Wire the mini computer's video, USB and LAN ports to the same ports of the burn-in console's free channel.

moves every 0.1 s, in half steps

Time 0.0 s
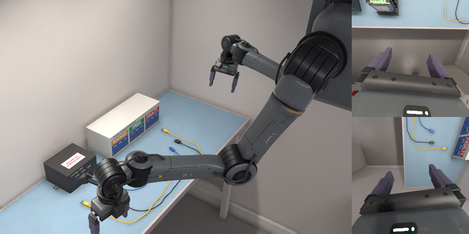C534 R561732655490599496407493537094e629690594 L462732453492599512568497573094e552688472

R500500500500500500460 L500500500500500500460
R500500500497526499460 L501494511501500502460
R500500500494564496460 L500482527502498504460
R500500500491588495460 L498470547504498505460
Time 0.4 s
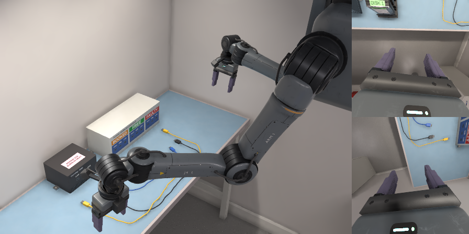C534 R561732655491599496424496564066e629690595 L462730457490599513567497574070e553688473

R500500500491594495460 L497460563506498508460
R496494500493574499472 L497452577507496510467
R489482501497538504500 L498450585507496510500
R481470498500518509500 L498446588507496510500
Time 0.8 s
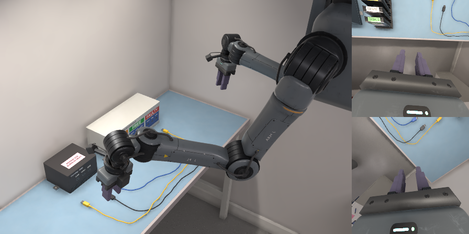C534 R560729655488599496460499592030e629689597 L461719474482597517566499575030e556690478

R475460499501516511500 L498444588509496509500
R471452500502518513500 L497444586510496511500
R467446500502522514500 L497444586508496512500
R467446500500522513500 L499446587507496510500
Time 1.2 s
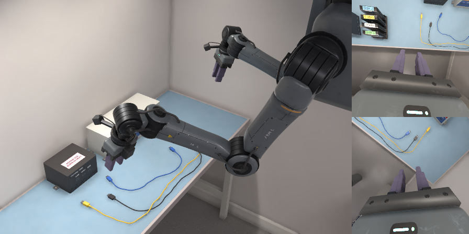C534 R553718655478597500475494597030e627689597 L461707493473594522563500577030e557690483

R466446499500522513500 L498446588507496510500
R465444501501522515500 L498444588510496511500
R469446499501522515500 L497444586510496511500
R467444500501524515500 L497442586508496512500
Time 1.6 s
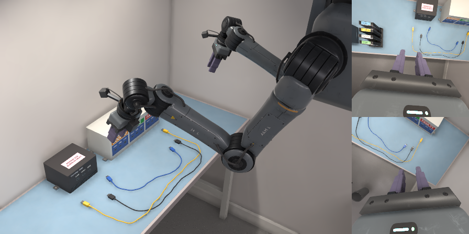C534 R547708655468595504490492599030e623687598 L461696510466590526561500579030e556689486

R465444501501524515500 L497444586508496512500
R467446500501522515500 L497444586507496510500
R467446500501522515500 L498444588507498510500
R467444500500522513500 L498444588508498512500
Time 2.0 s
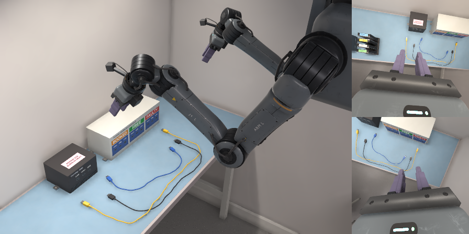C534 R539695655459590511509492599030e620685600 L460683529458586530559501581030e551686489

R470444501502522513500 L499444587510496511500
R470444501502524514500 L498444585510496511500
R467444500501524515500 L497444586508496512500
R468444502501522515500 L498448579507496510500
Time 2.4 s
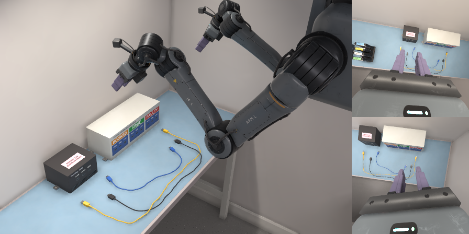C534 R531681656451585521530493595030e617682604 L460669551449579534556501583030e545681493

R468444502501522515500 L499454567506498508500
R469446499501522515500 L500466551505498506500
R470444501501522515500 L499478536504498505500
R472450502500520513500 L499486521
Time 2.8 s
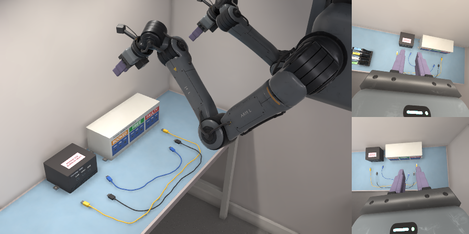C534 R525669656446579530546497589030e614677610 L459663561445576535554500584030e540677497

R476456500501518511500
R482466500502514508500
R487478502501510506500 L502502499
R493488499
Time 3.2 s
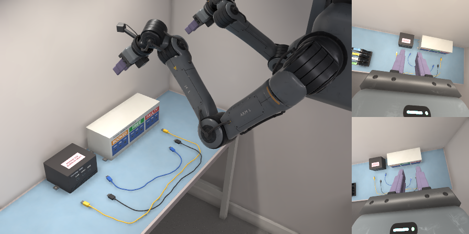C534 R521663656445576536554499584030e611673614 L459662561445576535554500584030e540677497

R497494499
hold
hold
hold
B505501500
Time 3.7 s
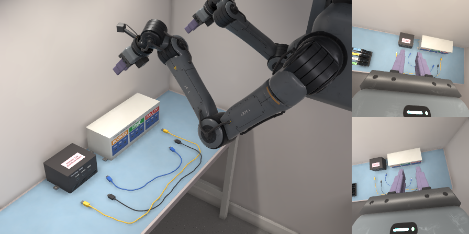C534 R521662656445576536554500584030e611673615 L459663561445576535554500584030e540677497

B518503500
B534505500
B545506499
B547506499
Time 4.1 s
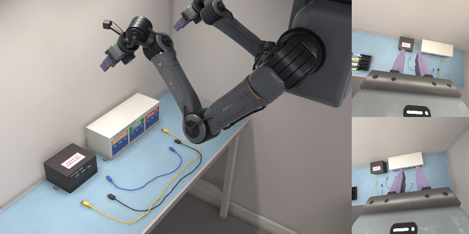C534 R507662663445575536554500584030e599673620 L445662568445575536554500584030e528677503

B541506499
B529505500
B512502500
hold
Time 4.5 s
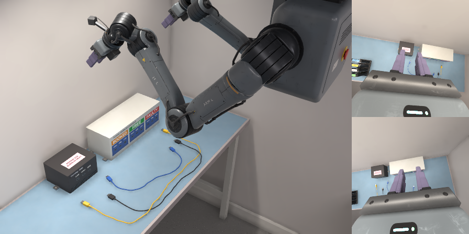C534 R497662667445576536554500584030e587673626 L435662573445576536554500584030e516677509

hold
hold
hold
hold
hold
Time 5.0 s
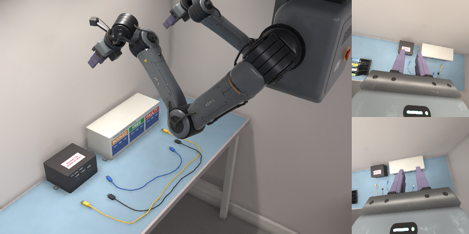C534 R498662667445576536554500584030e588673625 L436662572445576536554500584030e516677508

R500504500 L500504500
R500510500e500510500 L500510500e500510500
R500516500e499516503 L500516500e498518501
R500520500e499522503 L500522500e497522499
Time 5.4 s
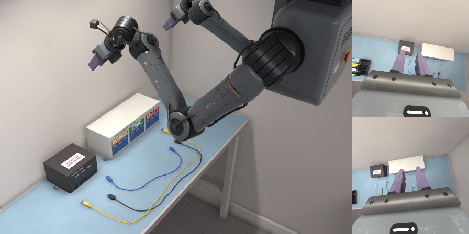C534 R498665667445576536554500584030e588675625 L436665573445576536554500584030e516679508

R500526500e500528500 L500526500e498528501
R500536500e500536500 L500534500e500534500
R500540500e500540500 L500540500e500540500
R500544500e501544497 L500544500e503544501
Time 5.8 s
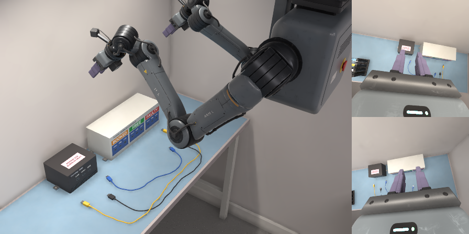C534 R498672667445576536554500584030e588683625 L436672573445576536554500584030e516686508

R500550500e501546493 L500550500e506546499
R500550500e501546493 L500550500e506544499
R500542500e499542498 L500544500e502542499
R500540500e500540500 L500542500e500540500
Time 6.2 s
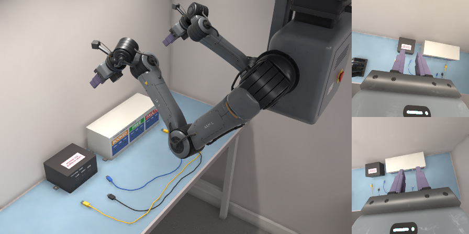C534 R498683667445576536554500584030e588693624 L436684573445576536554500584030e517696508

R500540500e500540500 L500540500e500540500
R500542500e500540500 L500540500e500540500
R500538500e499538503 L500538500e497540499
R500538500e501540502 L500538500e497540499
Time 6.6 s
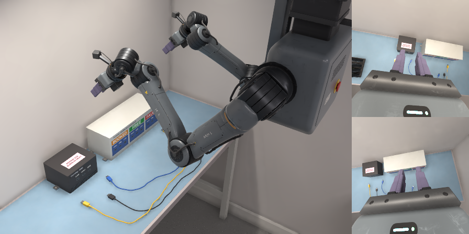C534 R498691667445576536554500584030e588701624 L436692573445576536554500584030e517705508

R500542500e500542500 L500542500e500542500
R500542500e500540500 L500540500e500542500
R500540500e500540500 L500542500e500542500
R500538500e500540500 L499540498e500540500
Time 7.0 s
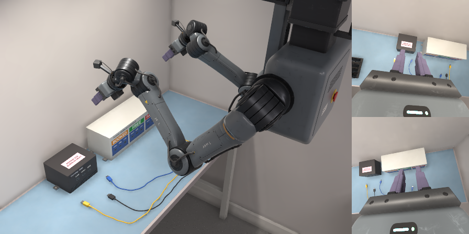C534 R498702667445576536554500584030e588711624 L436702573445576536554500584030e517714508

R500540500e500540500 L500540500e500540500
R500538500e501540502 L500538500e498540501
R500542500e500542500 L500542500e500542500
R500542500e500540500 L500542500e500542500
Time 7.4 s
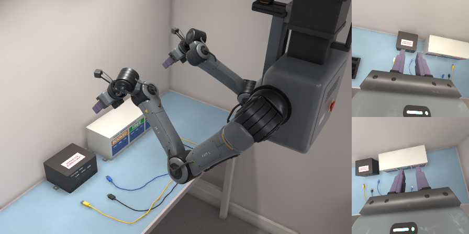C534 R498711667445576536554500584030e588720624 L436711573445576536554500584030e517723508

R500540500e500540500 L500540500e500540500
R500538500e501540502 L500538500e497540499
R500542500e500542500 L500540500e500542500
R500542500e500540500 L500540500e500542500
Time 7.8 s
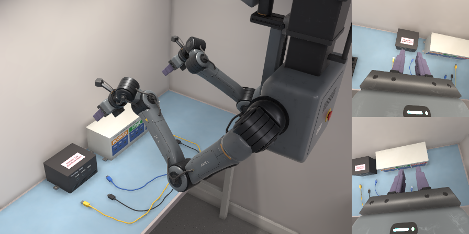C534 R498720667445576536554500584030e588729624 L436720573445576536554500584030e517732508

R500542500e499542498 L500544500e500542500
R500540500e500540500 L500542500e500540500
R500538500e501538502 L500538500e500538500
R500540500e500540500 L500538500e500540500
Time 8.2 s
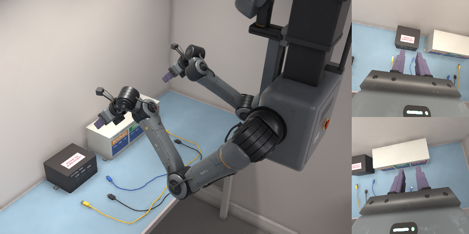C534 R498729667445576536554500584030e588738624 L436729573445576536554500584030e517741508

R500542500e499542498 L500542500e500542500
R500540500e500540500 L500540500e500540500
R500538500e500538500 L500538500e500540500
R500540500e500540500 L500540500e500540500
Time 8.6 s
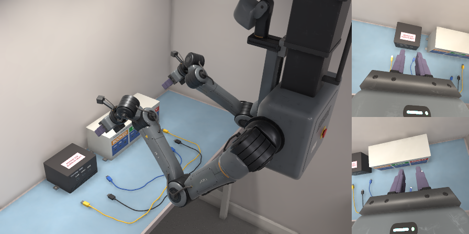C534 R498738667445576536554500584030e588747624 L436738573445576536554500584030e517750508

R500540500e500540500 L500540500e500540500
R500540500e500540500 L500540500e500540500
R500538500e499540503 L500538500e497540499
R500540500e501542502 L500542500e497542499
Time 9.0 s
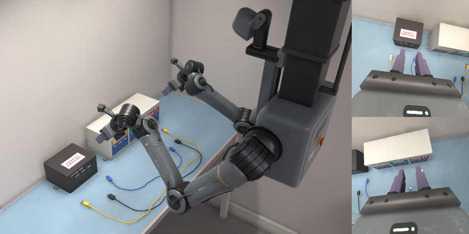C534 R498746667445576536554500584030e588756624 L436747573445576536554500584030e517759508

R500544500e499542498 L500544500e500542500
R500542500e499540498 L500542500e502542499
R500540500e500540500 L500538500e500540500
R500538500e499540503 L500538500e497540499
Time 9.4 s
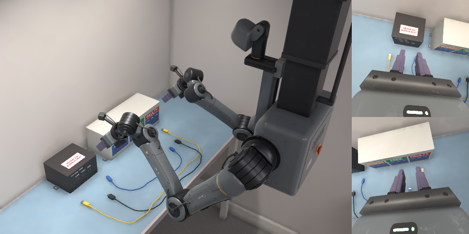C534 R498756667445576536554500584030e588765624 L436756573445576536554500584030e517768508

R500534500e499538507 L500534500e496538500
R500528500e500532509 L500528500e493534499
R500520500e500524504 L500522500e496526500
R500514500e500516500 L500516500e500516500
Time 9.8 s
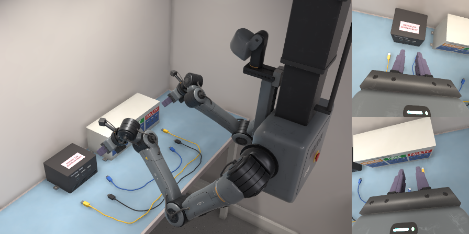C534 R498761667445576536554500584030e588772625 L436762573445576536554500584030e516776508

R500510500e500510500 Le500508500
L500504500
hold
hold
hold
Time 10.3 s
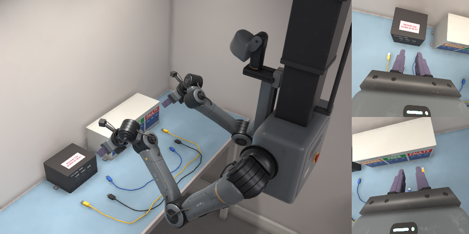C534 R498762667445576536554500584030e588773625 L436762572445576536554500584030e516777508

R500504500 L500504500
R500516500e499514498 L500516500e500514500
R500532500e500532500 L500532500e500532500
R502546499e501544497 L502546499e503544501
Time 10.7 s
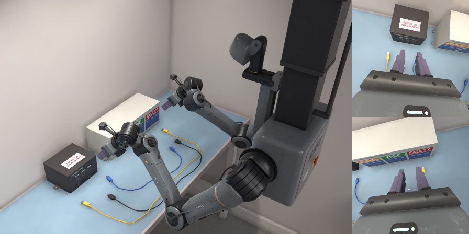C534 R498767667445576536554500584030e588777625 L436767573445576536554500584030e516780508

R502550499e501546493 L500550500e507546501
R500548500e501544493 L500548500e505544502
R498542501e499542498 L500542500e500540500
R498530501e500534509 L500530500e493536499
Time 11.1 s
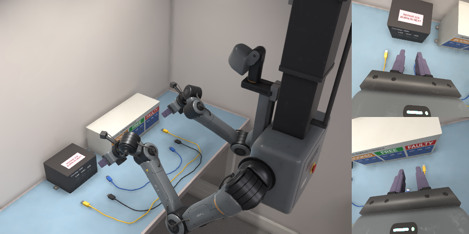C534 R498777667445576536554500584030e588786624 L436777573445576536554500584030e517790508

Re499520512 Le491522500
hold
hold
hold
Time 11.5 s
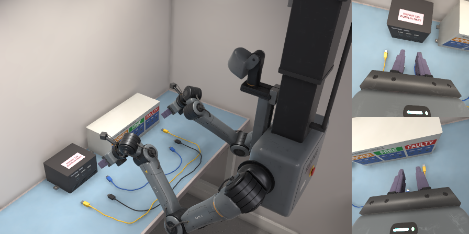C534 R498777667445576536554500584030e588789626 L436778573445576536554500584030e516792508

R502504499
R503506496 L501504502
R511518486499500498500 L504518509499500498500
R519536471497500495500 L508536516498500496500
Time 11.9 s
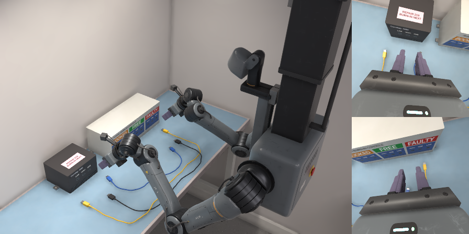C534 R499780665446576535554500584030e590790626 L437781574446576535554500584030e517793509

R532554456495500494500 L516554524497500495500
R539568443494500492500 L519566531495500494500
R541576438493500490500 L521574534494500492500e521504521
R541576438494500492500 L519574535497500493500e526504527
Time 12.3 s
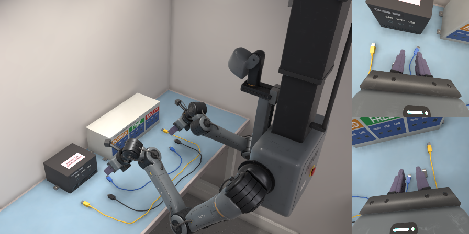C534 R507793654450581532554500584030e601795626 L440793580449580533555500584030e521795511

R538566444494500492500 L517564532497500493500
R532556451494500492500 L517556525496500495500
R521540465 L509540518496500497500
R514526478498500496500 L505526511
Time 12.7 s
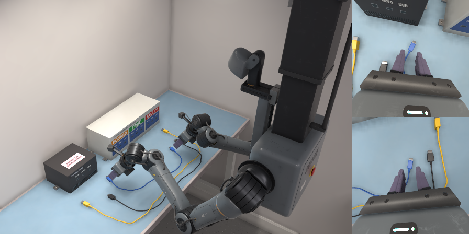C534 R514806643454584530555500584030e610799626 L444806586453583531555500584030e526796516

R506512490 L503510505499500498500
hold
hold
hold
hold
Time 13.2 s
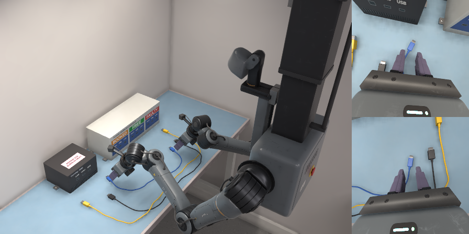C534 R514807642455584529555500584030e611799626 L444807586453583530554500584030e527796516

R488498508500508500500 L486498507500510500500
R475498517500518500500 L472498516500518500500
R466510523500528500500 L468512522500526500500
R470528521500532500500 L470530521500532500500
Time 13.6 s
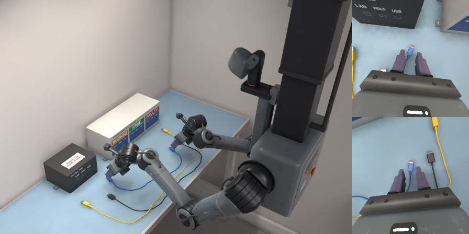C534 R511807645458584533562500578030e606796630 L440807588456583534562500578030e529794523

R484538512500528500500 L485540511500530500500
R497536504500522500500 L500536504501522502500
R503526501500516500500 L504526500501514502500
R502514504500508500500 L501516502500508500500
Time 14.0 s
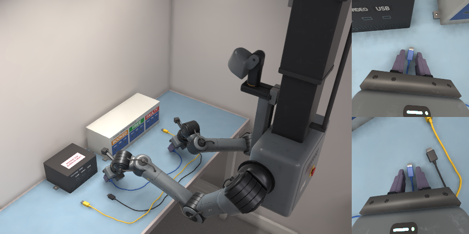C534 R508815647466584541577500564030e602793632 L438815591464583543577500564030e534792529

R501506502500504500500 L498506501500504500500
hold
hold
R500500500500500500470 L500500500500500500470
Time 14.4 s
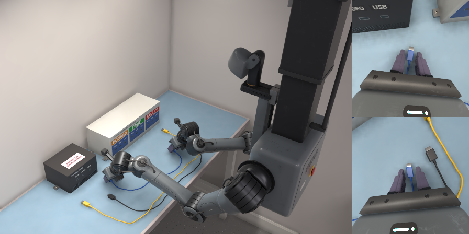C534 R508816647467584542578500562030e601792632 L437816591465583544578500562030e534792529

hold
hold
hold
hold
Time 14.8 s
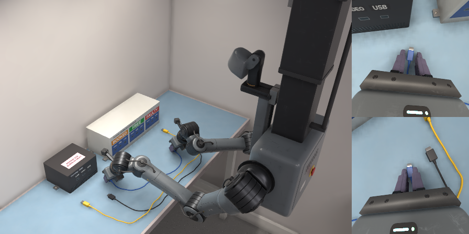C534 R508816647467584542578500562015e601792632 L437816591465583544578500562021e534792529

hold
hold
hold
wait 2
R494480501500494500500 L497480499500492500500
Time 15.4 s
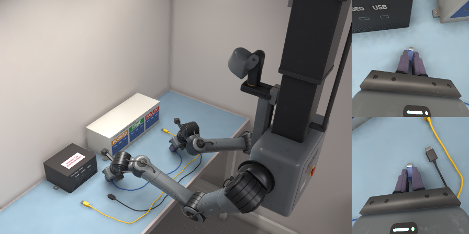C534 R508816647467584542578500562015e601792632 L437816591465583544578500562015e534792529

R484460503500490500500 L493458495500482500500
R461452512500486500500 L477442489500474500500
R438452519500484500500 L463442482500470500500
R420460523500482500500 L451462481500472500500
